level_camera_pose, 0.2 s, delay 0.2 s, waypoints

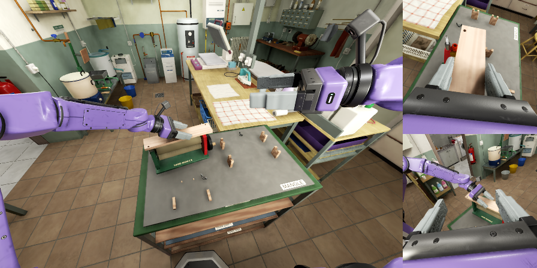R 127 133 277, -88 25 40, 43 5 90, 94. L -68 409 444, 77 56 31, 37 0 -93, 59. Base. Camera 1502, 0 69 72, 100 0 0
R532533319412525540543505590094 L483602361577556531537500407059 B500500500

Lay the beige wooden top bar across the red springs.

L480603370577556530536500407050
